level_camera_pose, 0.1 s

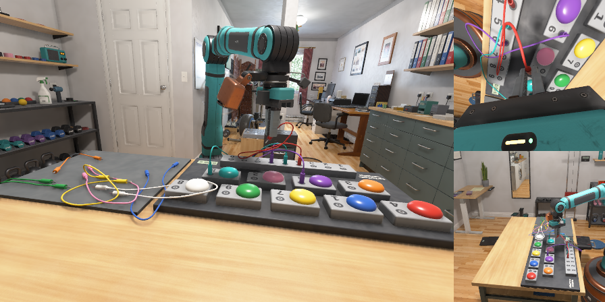R 130 124 608, 2 100 2, 40 1 -92, 11. Base. Camera 289, 1 29 96, 100 -3 0
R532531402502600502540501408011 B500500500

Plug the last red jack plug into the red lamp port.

R552532392507600504547501412000
